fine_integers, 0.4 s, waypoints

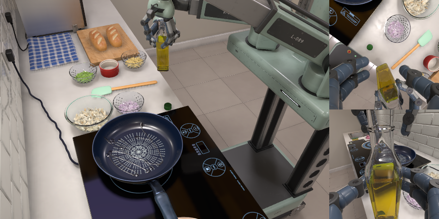R 530 -174 254, 42 87 -26, 90 -44 -2, 40, tips 0 -29 145, 12 29 146, -12 29 146. L 581 -103 311, 11 -5 -99, 61 -79 11, 46, tips 0 32 145, 12 -32 147, -12 -31 147. Camera 896 707 791, -29 -67 -68, -92 38 1
52991,-17353,25438,-17711,-10890,-13347,4018,0,-2864,14466,1152,2866,14637,-1152,2862,14627,58098,-10265,31112,28870,9938,1386,4647,0,3245,14540,1152,-3160,14677,-1151,-3063,14667

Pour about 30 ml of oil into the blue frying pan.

56473,-7496,27586,-17571,-8907,-11401,2536,0,615,12856,1152,-126,13547,-1151,-132,13536,60574,378,30145,27710,11808,2781,4665,0,3333,14532,1151,-3189,14669,-1152,-3120,14659
